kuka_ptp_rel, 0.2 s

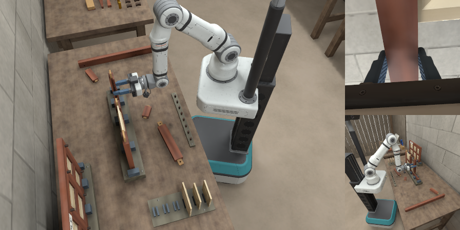R joints -29 41 138 4 -89 0, 556 255 230, 91 42 0, -42 91 0, 44. Torso joints 551. Base. Camera 138 1111 1334, 9 -56 -82, -99 -16 0

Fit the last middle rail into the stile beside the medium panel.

PTP_REL {A1 0.02, A2 0.81, A3 -0.27, A4 -0.02, A5 -0.53, A6 0.04}
GRIP(34.4)
